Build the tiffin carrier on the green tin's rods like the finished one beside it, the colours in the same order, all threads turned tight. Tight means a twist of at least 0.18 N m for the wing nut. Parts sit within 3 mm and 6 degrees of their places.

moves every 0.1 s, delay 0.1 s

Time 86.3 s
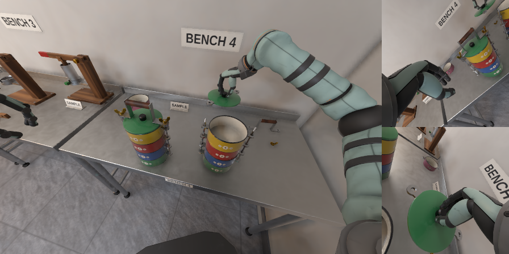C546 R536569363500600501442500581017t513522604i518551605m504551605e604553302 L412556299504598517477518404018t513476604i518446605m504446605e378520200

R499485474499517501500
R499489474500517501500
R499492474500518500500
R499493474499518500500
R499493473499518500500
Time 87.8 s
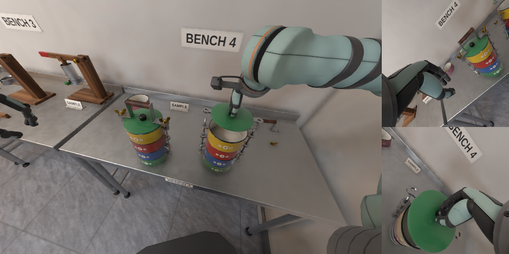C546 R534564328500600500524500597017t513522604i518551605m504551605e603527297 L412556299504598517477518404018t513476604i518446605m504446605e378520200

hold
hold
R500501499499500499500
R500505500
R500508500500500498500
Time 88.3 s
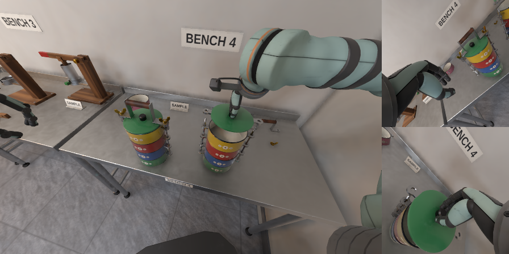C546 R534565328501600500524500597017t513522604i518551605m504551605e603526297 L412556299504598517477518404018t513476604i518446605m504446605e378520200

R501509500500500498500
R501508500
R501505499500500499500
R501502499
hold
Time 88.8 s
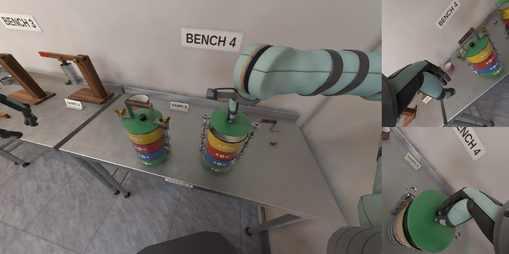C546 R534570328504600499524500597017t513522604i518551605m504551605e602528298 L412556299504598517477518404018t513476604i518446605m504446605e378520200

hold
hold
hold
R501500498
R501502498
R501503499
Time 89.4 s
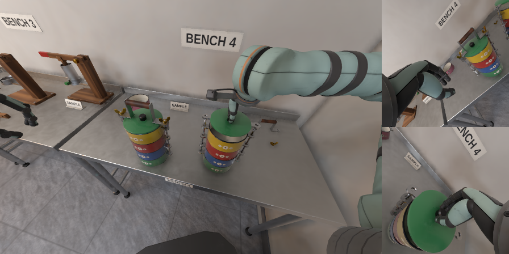C546 R534570328504600499524500597017t513522604i518551605m504551605e602528298 L412556299504598517477518404018t513476604i518446605m504446605e378520200

R500503499
R500502499
hold
hold
R501498498
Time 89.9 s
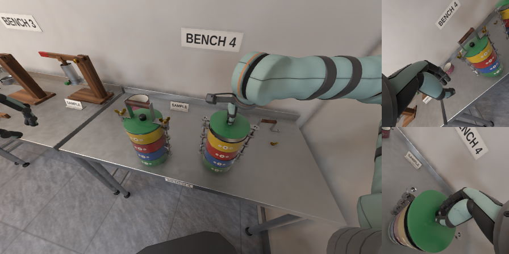C546 R534573328504600499524500597017t513522604i518551605m504551605e602529299 L412556299504598517477518404018t513476604i518446605m504446605e378520200

hold
hold
R500500499
R501502499
R501503499
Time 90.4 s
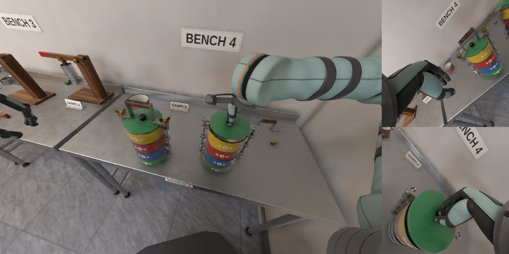C546 R534573328504600499524500597017t513522604i518551605m504551605e602530299 L412556299504598517477518404018t513476604i518446605m504446605e378520200

R501505499501500501500
R501506499e500510503
R501505499e501509503
R501503499e499505502
R500501498e499501501
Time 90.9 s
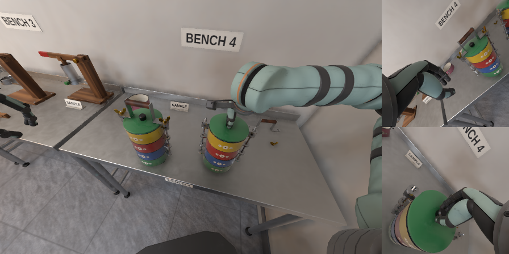C546 R535576328503600500524499597017t513522604i518551605m504551605e602533300 L412556299504598517477518404018t513476604i518446605m504446605e378520200

R500500498
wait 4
R501499499t500506499i500496499m500497499
Rt500499500i500500501m500499500
Ri500501500m500501500
Rt500499500i500502500m500502500
Rt500498500i500502499m500503500
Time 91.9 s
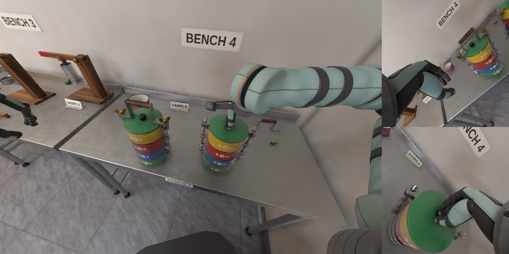C546 R535577328503600500524499597019t513520605i518552606m504551606e603533300 L412556299504598517477518404018t513476604i518446605m504446605e378520200

Rt500498500i500503500m500503500
Rt500493500i500509500m500510500
Rt500495500
Rt500498500
Ri500503500
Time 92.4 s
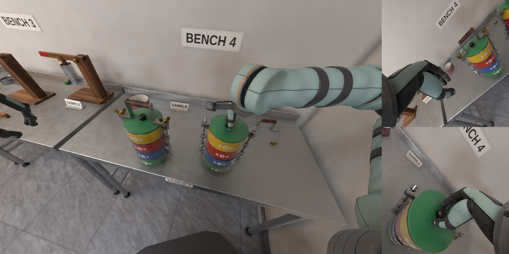C546 R535577328503600500524499597034t513515605i518561605m504561606e603533300 L412556299504598517477518404018t513476604i518446605m504446605e378520200

hold
Rt500501500
R501496499
R501493499
R501487499
R501480500
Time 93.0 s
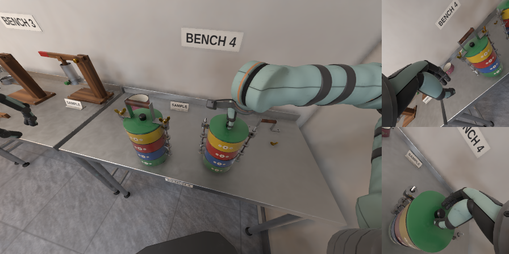C546 R535576328503600500524499597034t513516605i518562605m504563606e603532299 L412556299504598517477518404018t513476604i518446605m504446605e378520200

R505478502t500499500i500501500m500501500
R512479507500499500500
R521487513
R529498518500499500500
R536506523501499500500
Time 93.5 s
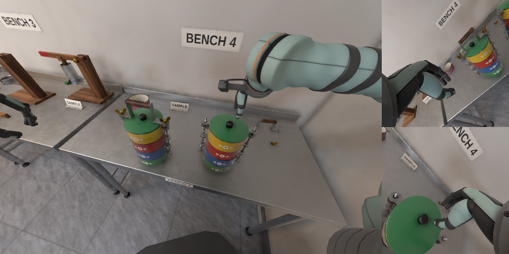C546 R541567333503600500523500597036t513515605i518563605m504564606e607530295 L412556299504598517477518404018t513476604i518446605m504446605e378520200

R539512526501499500500
R540516526501499500500
R540519526501499500500
R539521526500498500500
R538522525
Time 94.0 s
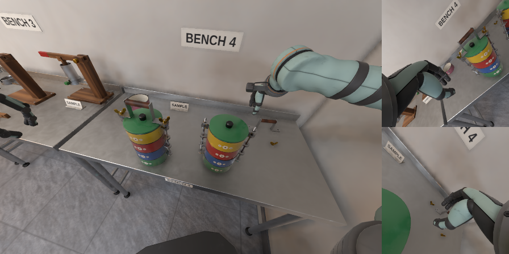C546 R562575347502600500521499598036t513515605i518563605m504564606e618536284 L412556299504598517477518404018t513476604i518446605m504446605e378520200

R538522525501499501500
R538523525501499501500
R538523525
R537523525501499500500
R537524525501498500500
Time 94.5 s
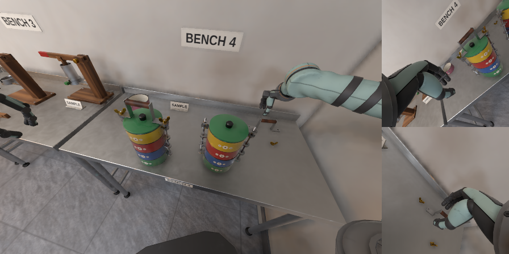C546 R583588362501600500519500598036t513515605i518563605m504564606e622540278 L412556299504598517477518404018t513476604i518446605m504446605e378520200

R537524526
R536523525500499501500
R535523524
R531522521501499500500
R525520517501499500500
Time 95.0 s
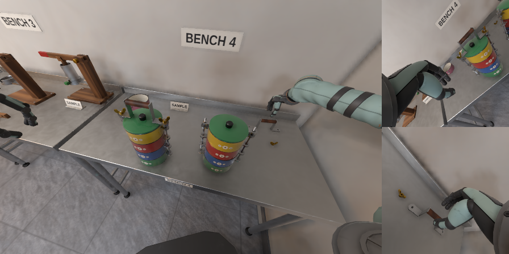C546 R603602375501600499516500599036t513515605i518563605m504564606e622547281 L412556299504598517477518404018t513476604i518446605m504446605e378520200

R516516512
R508511506
R503506502
hold
hold
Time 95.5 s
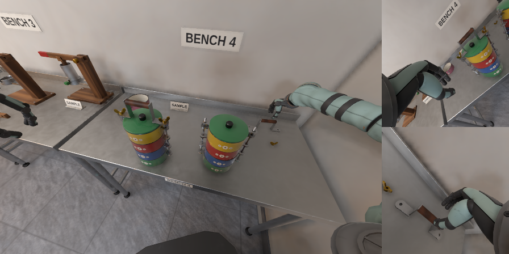C546 R610609380501600500515500599036t513515605i518563605m504564606e620552285 L412556299504598517477518404018t513476604i518446605m504446605e378520200

hold
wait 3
R498498499
hold
hold
hold
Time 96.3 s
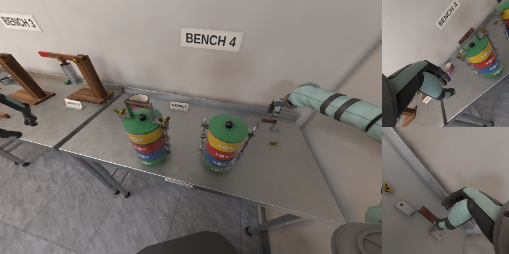C546 R610609380501600500515500599036t513515605i518563605m504564606e620553285 L412556299504598517477518404018t513476604i518446605m504446605e378520200

R500502499500499500500
R500506498500498500500
R500512497500498501500
R500516497500498501500t500503500i500497500m500497500
R500515498t500506500i500494500m500494500
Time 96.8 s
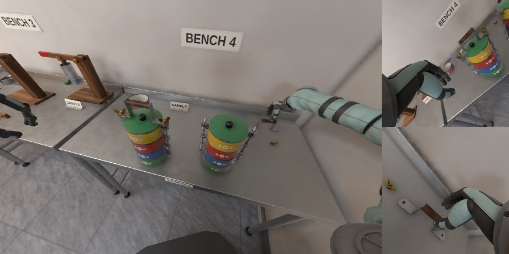C546 R610613380500600500513500599036t513515605i518563605m504564606e620554285 L412556299504598517477518404018t513476604i518446605m504446605e378520200

R500513499
R500508499t500505500i500494500m500494500
R500504499t500504500i500494500m500494500
Rt500504500i500494500m500494500
Rt500504500i500494500m500494500
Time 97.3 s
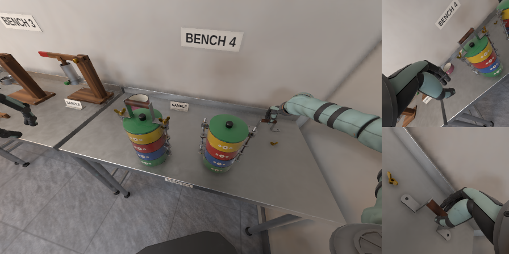C546 R610619380500600500512500599020t513522605i518555606m504555606e620557286 L412556299504598517477518404018t513476604i518446605m504446605e378520200

Rt500505500i500494500m500494500
Rt500501500i500498500m500498500
Rt500505499i500497499m500499499
Rt501510497i499495498m500498498
Rt501513496i499493497m500497498
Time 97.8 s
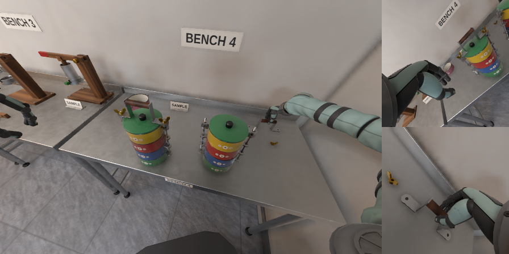C546 R610619380500600500512500599016t513523605i518551606m504552606e620557286 L412556299504598517477518404018t513476604i518446605m504446605e378520200

Rm500496498
Rt501512497i500491497m500495498
R499494499
R499489499
R499482498
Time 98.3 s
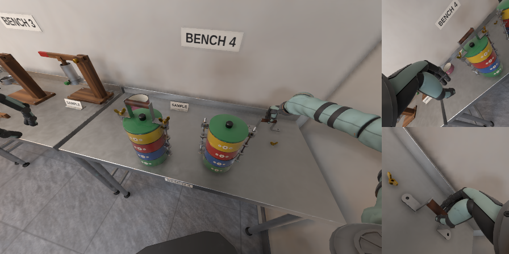C546 R609618380500600500512500599014t513524605i518551605m503551605e619557286 L412556299504598517477518404018t513476604i518446605m504446605e378520200

R498475497
R492469494
R487465490500501500500
R481465485
R475465482500501500500
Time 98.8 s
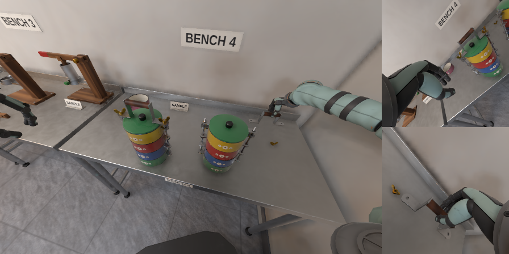C546 R606605378500600500513500599014t513524605i518550605m503551605e621550283 L412556299504598517477518404018t513476604i518446605m504446605e378520200

R471466480
R470466479500501500500
R469466478500502501500
R469466478
R469466478499501500500
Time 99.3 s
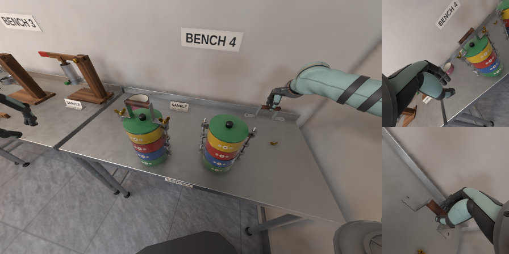C546 R590586366500600501515499599014t513524605i518550605m503551605e623541277 L412556299504598517477518404018t513476604i518446605m504446605e378520200

R469466478499501500500
R469466478499502501500
R469466478
R469466478500501500500e493490508
R468467477500501500500
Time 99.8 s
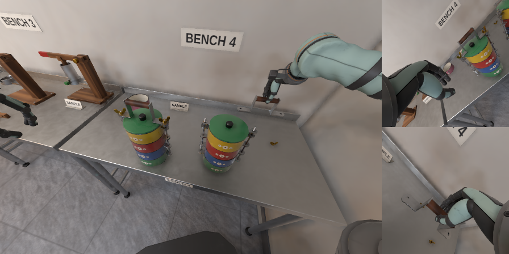C546 R573568355500600500518500598014t513524605i518550605m503551605e622537278 L412556299504598517477518404018t513476604i518446605m504446605e378520200

R467469476499501500500
R466473476499501500500
R464478475499502501500
R462483474500502501500
R461488472500502500500
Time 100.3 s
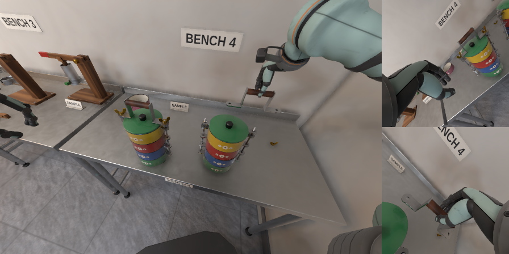C546 R555555342500600500521500598014t513524605i518550605m503551605e616531285 L412556299504598517477518404018t513476604i518446605m504446605e378520200

R461492472
R466496475499501500500
R472498479
R481500485499501501500
R489501491
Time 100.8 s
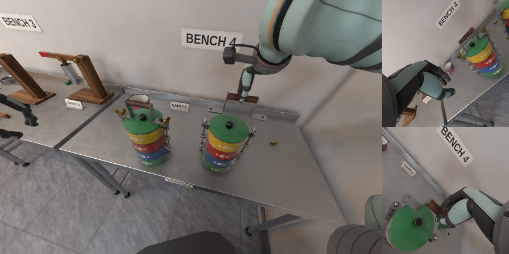C546 R538553330500600501523499597014t513524605i518550605m503551605e605524294 L412556299504598517477518404018t513476604i518446605m504446605e378520200

R495500495
hold
hold
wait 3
R502498499
hold
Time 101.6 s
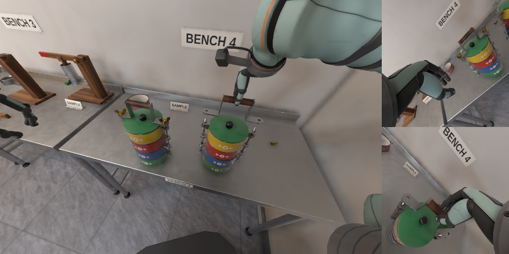C546 R534553328499600500524500597014t513524605i518550605m503551605e602522295 L412556299504598517477518404018t513476604i518446605m504446605e378520200

R501499499
hold
hold
R501499499
R501501500499500500500
R501504500498501500500
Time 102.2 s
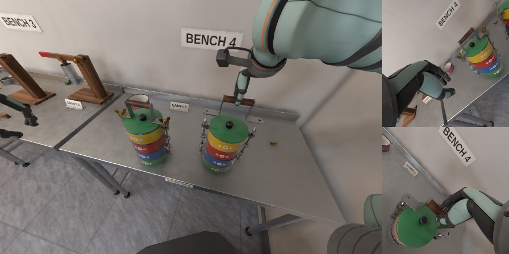C546 R535554328499600500524501597014t513524605i518550605m503551605e603522295 L412556299504598517477518404018t513476604i518446605m504446605e378520200

R500506500497501501500
R500506500
R501506499498500501500
R501505499
R501503499499500500500
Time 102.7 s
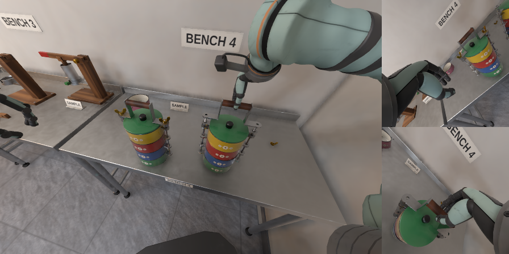C546 R535558328498600495525505597014t513524605i518550605m503551605e603524296 L412556299504598517477518404018t513476604i518446605m504446605e378520200

hold
hold
R500498499
Rt501513496m500497499
hold
R500499499
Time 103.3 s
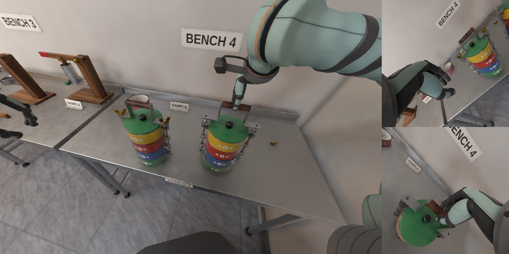C546 R535558328498600494525506597014t513524605i518550605m503551605e603525296 L412556299504598517477518404018t513476604i518446605m504446605e378520200

R500500499
R501502499
R501503499
R500503499
R500502499
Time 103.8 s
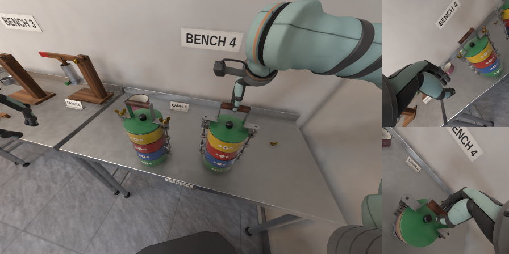C546 R535560329498600494525506597014t513524605i518550605m503551605e603525296 L412556299504598517477518404018t513476604i518446605m504446605e378520200

hold
hold
hold
R501500498
R501502498
R501504498501500499500
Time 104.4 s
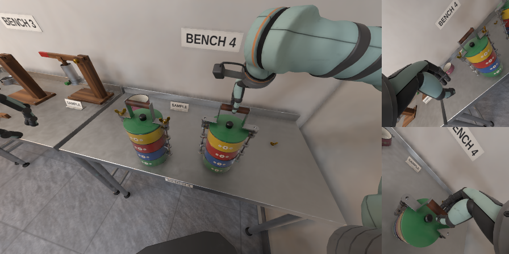C546 R534561328498600494525506597014t513524605i518551605m503551605e603526296 L412556299504598517477518404018t513476604i518446605m504446605e378520200

R501505498
R501504499
R501502499
hold
hold
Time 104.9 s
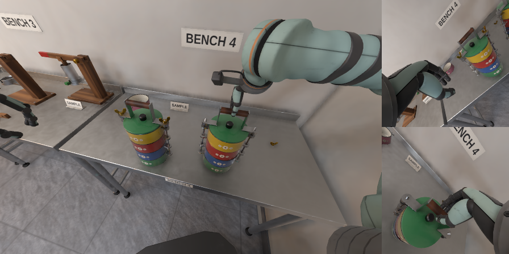C546 R535564328499600495525505597014t513524605i518551605m503551605e603527297 L412556299504598517477518404018t513476604i518446605m504446605e378520200

R500499499t501510497i499494498
Rt500503500i500498500m500499500
R501499499t500499500i500501500m500501500
Rt500499500i500501500m500502500
Rt500498500i500502500m500502500
Rt500498500i500503500m500503500
Rt500495500i500507500m500507500
Rt500494500i500509500m500508500
Rt500496500
hold
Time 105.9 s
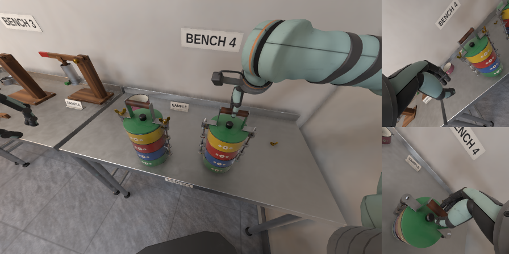C546 R535564328499600495525505597025t512519605i518556606m503557606e603527297 L412556299504598517477518404018t513476604i518446605m504446605e378520200

hold
hold
Rt500501500
R500495499
R500490499
R501483499
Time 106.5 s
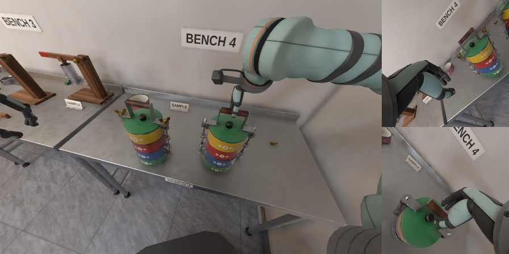C546 R535563328499600495525505597032t512517605i518562606m503562606e603526297 L412556299504598517477518404018t513476604i518446605m504446605e378520200

R502477501t500504500i500496500m500496500
R506477506t501506499i500495499m500497499
R511482513t502520495i499486497m500493498
R516494521501499500500t500503499i500497499m500498499
R520506527t501514496i499491498m500495499e510520501
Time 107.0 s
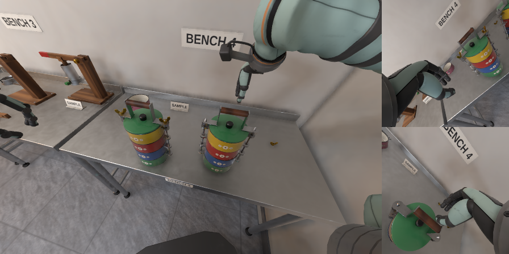C546 R538553333499600495525505597015t514528603i518553604m503557604e604523295 L412556299504598517477518404018t513476604i518446605m504446605e378520201

R523517531501500500500t499492502i500505501m500501501
R524526532502500500500i500504501m500501501
R522532529
R520536527
R519538527
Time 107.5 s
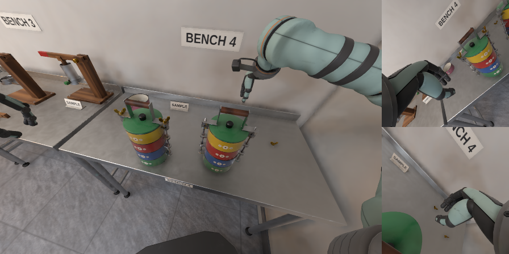C546 R549566349499600496524504597021t513523604i517556605m503557605e609535294 L412556299504598517477518404018t513476604i518446605m504446605e378520200

R519539527502499500500
R520539527
R520539526
R519539526502500500500
R519538526
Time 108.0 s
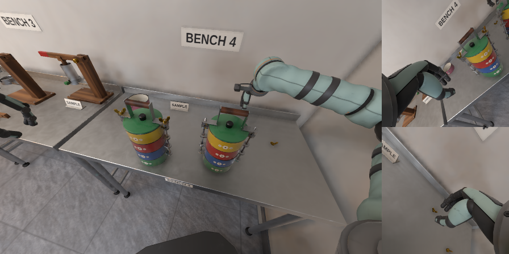C546 R559586363499600497523503597022t513522604i518557605m503557605e612547294 L412556299504598517477518404018t513476604i518446605m504446605e378520200

R519538527
R518539527502499500500
R518539526
R517537524
R514533520
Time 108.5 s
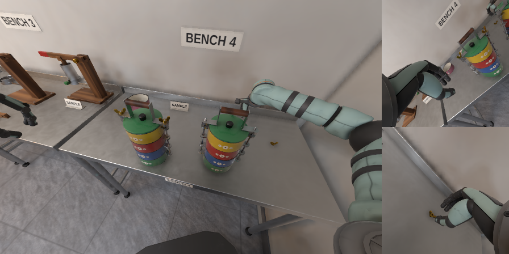C546 R570608378499600499522501597022t513522604i518557605m503557605e611559296 L412556299504598517477518404018t513476604i518446605m504446605e378520200

R510527515
R506518509
R503511504501500499500
R500504501
R500500499501500500500
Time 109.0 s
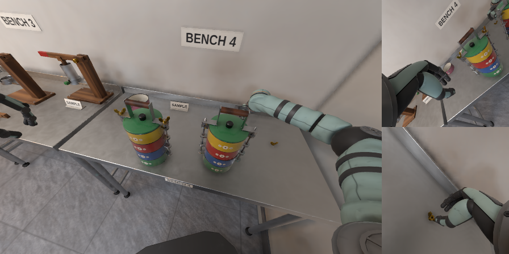C546 R575621386500600499522501597022t513522604i518557605m503557605e607566299 L412556299504598517477518404018t513476604i518446605m504446605e378520200

hold
hold
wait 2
R500502499500502500500
R500507499500503500500
R500514499500504500500
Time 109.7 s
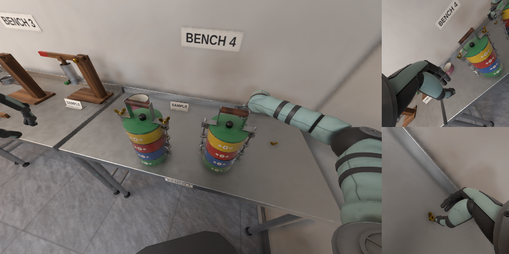C546 R575622386500600500523500597022t513522604i518557605m503557605e607567299 L412556299504598517477518404018t513476604i518446605m504446605e378520200

R501518500500504500500t500503500i500498500m500497500
R501518499t500506500i500496500m500495500
R500515499501501500500
R500510499t500505500i500496500m500495500
R500505499t500504500i500496500m500495500
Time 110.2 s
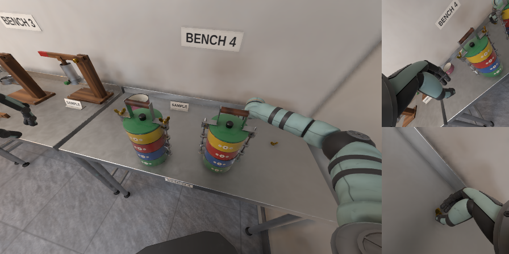C546 R575631386500600500528500596016t513525604i517554605m503554605e605572299 L412556299504598517477518404018t513476604i518446605m504446605e378520200

Rt500504500i500496500m500495500
Rt500504500i500496500m500499500
Rt500499500i500496500m500501500
Ri500495500
Ri500495500
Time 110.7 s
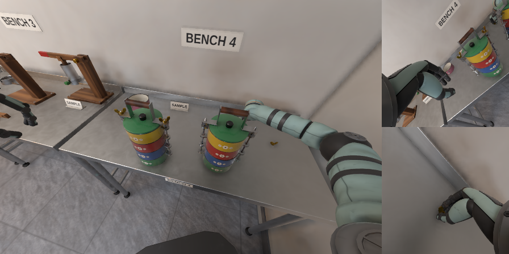C546 R575633387500600500529500596008t513529605i517549605m503550606e604572300 L412556299504598517477518404018t513476604i518446605m504446605e378520200

Ri500495500
Rt500504499i500499499m500498499
Rt501509498i500497498m500497499
Rt501513496i500495497m500496498
R501495499
